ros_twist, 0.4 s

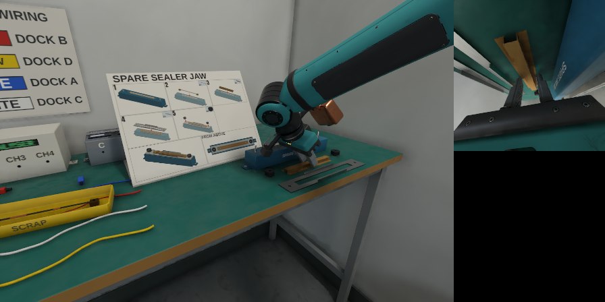R 554 -65 20, -7 -63 -78, 99 -11 0, 28. Camera 230 461 278, 76 -54 -37, -58 -81 -1

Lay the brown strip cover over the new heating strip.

twist: {linear: {x: 0.001, y: 0.000, z: 0.000}, angular: {x: 0.00, y: 0.00, z: 0.00}}
gripper: {position: 0.000}
